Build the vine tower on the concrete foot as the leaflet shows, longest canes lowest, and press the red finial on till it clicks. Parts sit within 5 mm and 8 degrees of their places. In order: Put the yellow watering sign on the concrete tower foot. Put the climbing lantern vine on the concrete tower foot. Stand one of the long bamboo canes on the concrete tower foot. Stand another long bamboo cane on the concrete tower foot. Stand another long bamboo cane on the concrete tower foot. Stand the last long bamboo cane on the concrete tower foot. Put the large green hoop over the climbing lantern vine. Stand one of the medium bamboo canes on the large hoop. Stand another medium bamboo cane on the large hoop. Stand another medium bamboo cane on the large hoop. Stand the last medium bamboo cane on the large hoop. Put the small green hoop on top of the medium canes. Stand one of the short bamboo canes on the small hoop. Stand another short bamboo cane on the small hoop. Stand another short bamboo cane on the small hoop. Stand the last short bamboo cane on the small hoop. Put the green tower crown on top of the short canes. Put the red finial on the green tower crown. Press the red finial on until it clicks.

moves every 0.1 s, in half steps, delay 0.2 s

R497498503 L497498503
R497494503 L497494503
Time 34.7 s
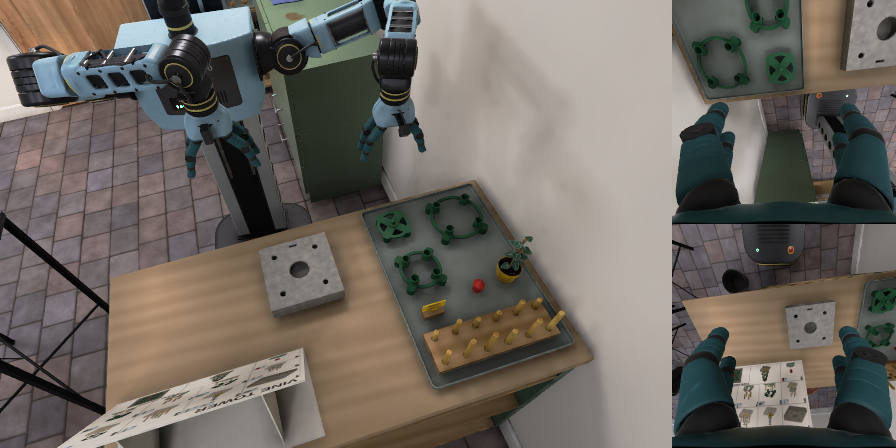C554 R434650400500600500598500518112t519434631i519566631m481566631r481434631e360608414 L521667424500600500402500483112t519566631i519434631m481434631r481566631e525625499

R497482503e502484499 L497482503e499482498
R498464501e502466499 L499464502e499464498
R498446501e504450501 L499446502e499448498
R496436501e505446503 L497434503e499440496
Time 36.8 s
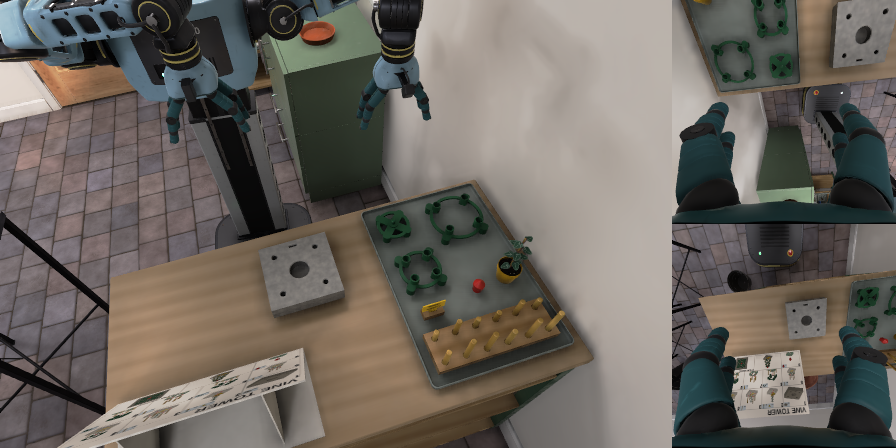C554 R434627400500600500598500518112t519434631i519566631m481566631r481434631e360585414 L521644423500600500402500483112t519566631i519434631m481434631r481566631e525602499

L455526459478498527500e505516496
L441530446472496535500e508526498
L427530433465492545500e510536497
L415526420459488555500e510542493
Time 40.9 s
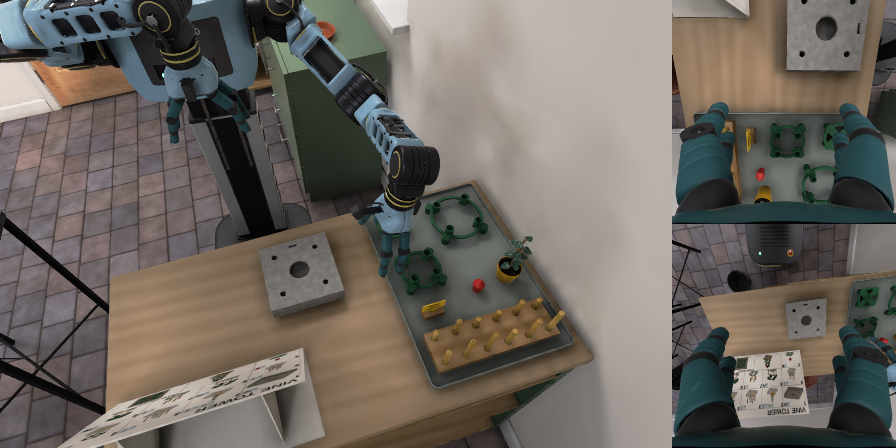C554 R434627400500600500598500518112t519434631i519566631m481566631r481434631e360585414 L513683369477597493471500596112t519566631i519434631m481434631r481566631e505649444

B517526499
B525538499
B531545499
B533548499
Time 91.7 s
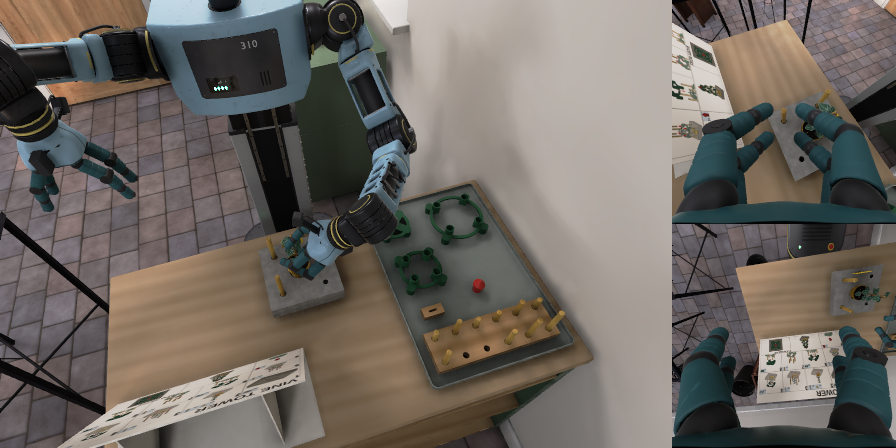C554 R391626362500600500599500517112t519434631i519566631m481566631r481434631e335597408 L471681361429570507510500599022t518519631i519481631m481481631r481519631e523666429

L592490487501454502500
L592494487499452502500
L592496489499452502500
L592498489499452502500
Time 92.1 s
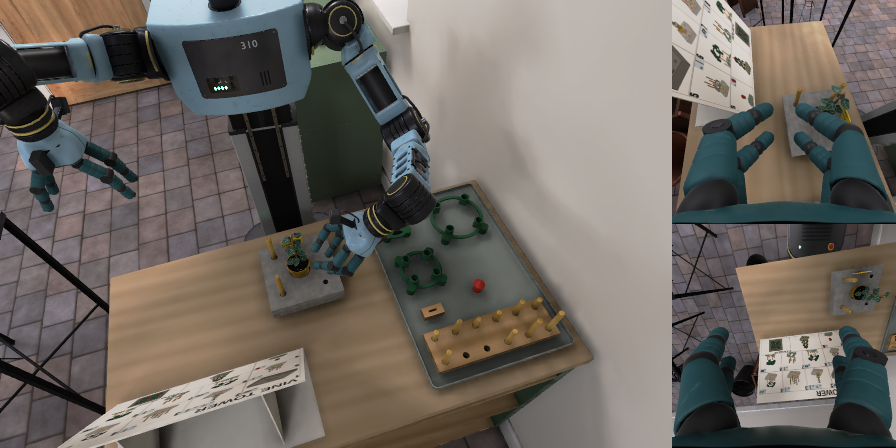C554 R391626362500600500599500517112t519434631i519566631m481566631r481434631e335597407 L487679358429569487482500598022t518519631i519481631m481481631r481519631e531668436

L592498487501452502500
L592500487498454501500
L590500487498454501500
L592500487498452501500
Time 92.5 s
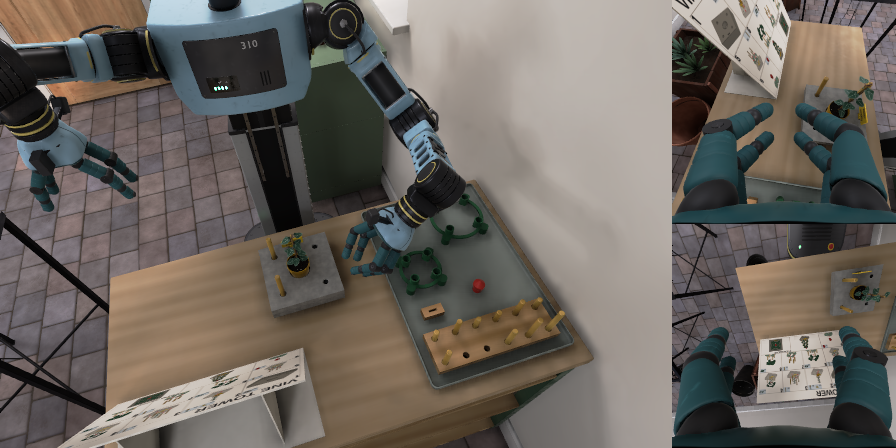C554 R391626362500600500599500517112t519434631i519566631m481566631r481434631e335597407 L503678355434567467455499589022t518519631i519481631m481481631r481519631e536669444

L590500487498452501500
L590500487498452501500
L590500487498452501500
L589500485498452501500e500506515
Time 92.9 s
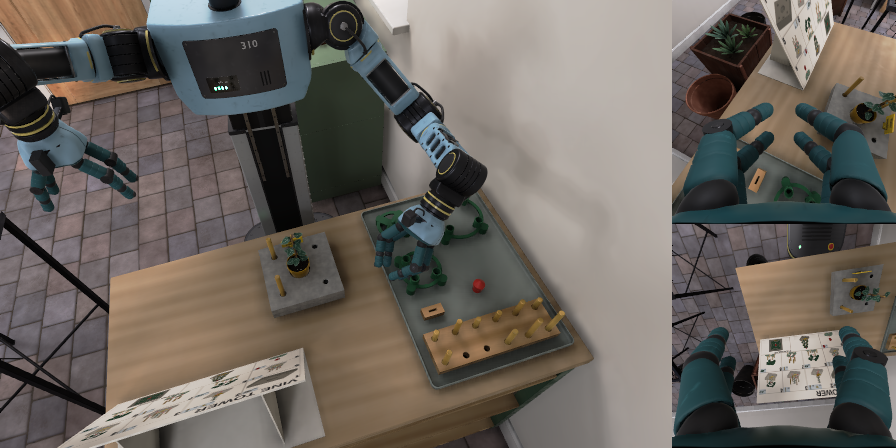C554 R391626362500600500599500517112t519434631i519566631m481566631r481434631e335597407 L519678351445567449432500573022t518519631i519481631m481481631r481519631e540669450

L589498485498452501500e496508509
L587500486498452501500
L587500486498452501500
L589500485498450499500
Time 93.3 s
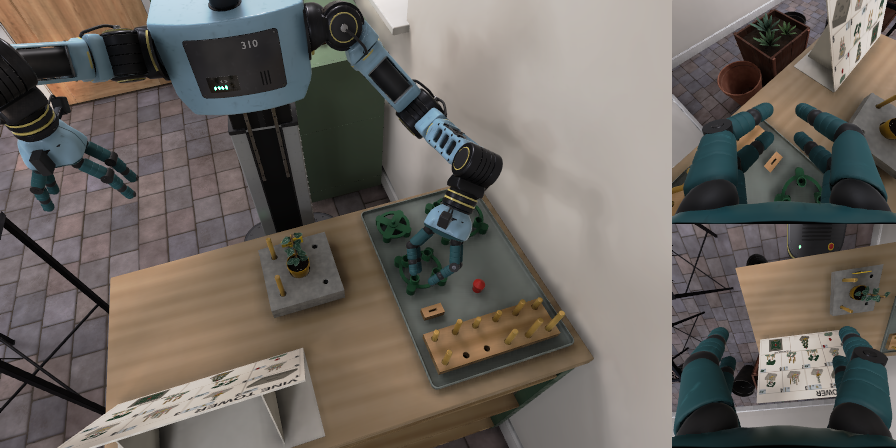C554 R391626362500600500599500517112t519434631i519566631m481566631r481434631e335597407 L536679348461566435414499551022t518519631i519481631m481481631r481519631e541670454

L589502485498450499500
L587502484498452499500
L587504484498452499500
L587506484498452499500
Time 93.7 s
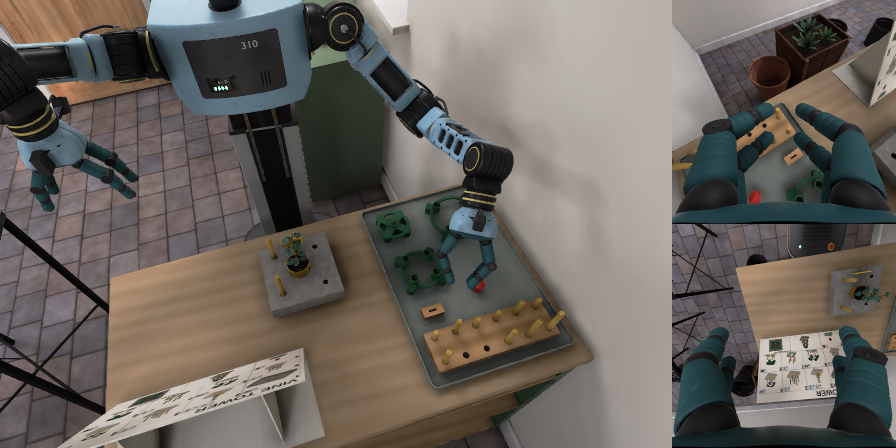C554 R391626362500600500599500517112t519434631i519566631m481566631r481434631e335597407 L552679345481565426403499524022t518519631i519481631m481481631r481519631e541670454

L587510484498450499500
L587514484498450499500
L585518484497452497500
L582524483497452497500
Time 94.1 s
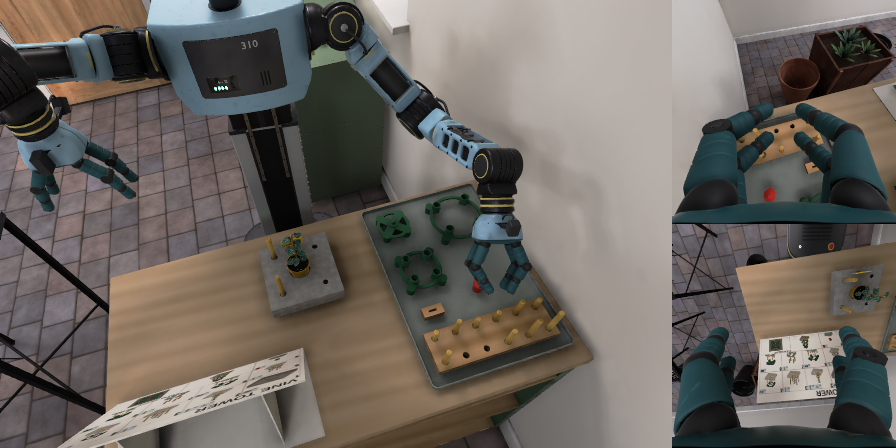C554 R391626362500600500599500517112t519434631i519566631m481566631r481434631e335597407 L568680342502564423400499496022t518519631i519481631m481481631r481519631e541669452

L581530484497452497500
L577540485498450499500
L567552485498450499500
L555564489499454496500
